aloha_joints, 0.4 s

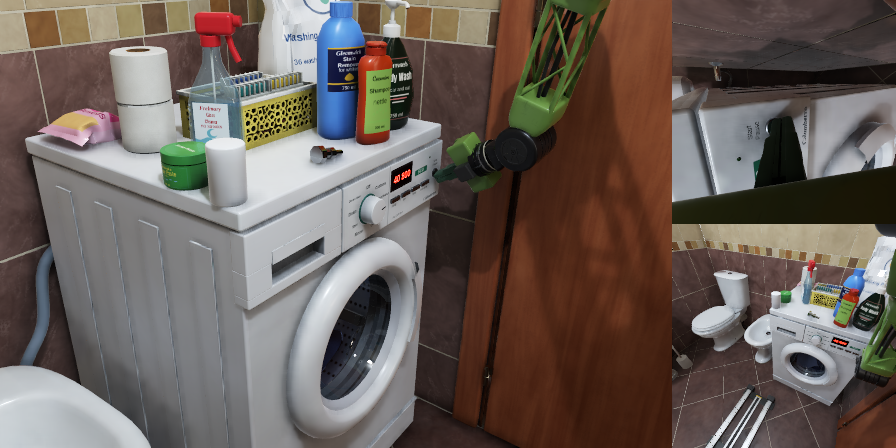R joints 9 83 79 -33 -42 82, 1124 -79 735, 81 24 -53, -39 -47 -80, 0. Torso joints 866. Camera 106 640 1188, 82 -39 -42, -42 -91 1
[0.156, 1.445, 1.377, -0.574, -0.729, 1.427, 0.00, 0.866]

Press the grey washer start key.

[0.154, 1.448, 1.368, -0.574, -0.723, 1.431, 0.00, 0.866]
